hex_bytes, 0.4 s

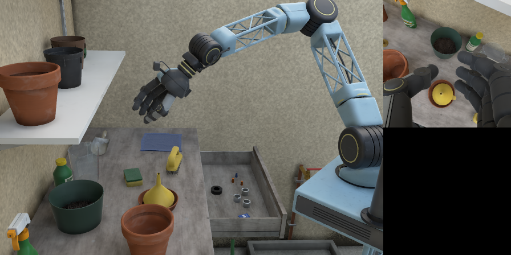R -134 453 1146, -66 73 -18, -37 -11 92, 30, tips 0 -28 176, 30 26 178, 0 26 178, -30 26 178. Camera 993, 1 40 92, 100 -2 0

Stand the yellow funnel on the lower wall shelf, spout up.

3F4741A867BB7D07BACCA800800800800800800800800800800800800
